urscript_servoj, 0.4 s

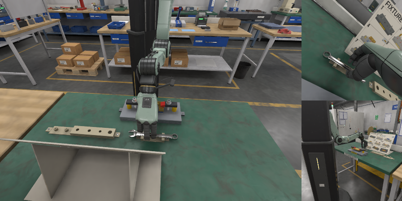R joints 54 15 88 4 -66 -7, 459 -468 896, 0 0 -100, 68 -74 0, 28, tips 20 32 149, 31 79 150, 8 80 150, -13 48 80. Torso joints 754. Base. Camera 743 -728 1367, -58 53 -62, 67 74 0
servoj([0.9465, 0.2591, 1.5403, 0.0781, -1.1582, -0.1265])
rq_move(193)
set_thumb([0.020, 0.032, 0.149])
set_index([0.031, 0.079, 0.150])
set_middle([0.008, 0.080, 0.150])
set_ring([-0.013, 0.048, 0.080])
set_torso([0.754])
set_base([0.000, 0.000, 0.0000])

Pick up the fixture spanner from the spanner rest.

servoj([0.9453, 0.2516, 1.4935, 0.0791, -1.1020, -0.1295])
rq_move(226)
set_thumb([0.020, 0.039, 0.149])
set_index([0.031, 0.068, 0.151])
set_middle([0.008, 0.070, 0.150])
set_base([0.000, 0.000, 0.0001])
